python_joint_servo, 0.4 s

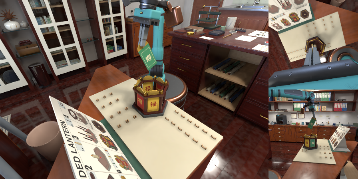R joints -29 0 87 -10 84 -132, 627 274 376, 22 -8 -97, -32 -95 0, 3. Base. Camera 1069 625 546, -59 -55 -58, -65 76 -5
arm.servo_j([-0.511, 0.001, 1.523, -0.174, 1.462, -2.303])
arm.gripper.move(0.003)
base.move(0.000, 0.000, 0.000)

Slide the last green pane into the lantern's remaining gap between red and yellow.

arm.servo_j([-0.629, -0.092, 1.655, -0.283, 1.220, -2.438])
arm.gripper.move(0.000)
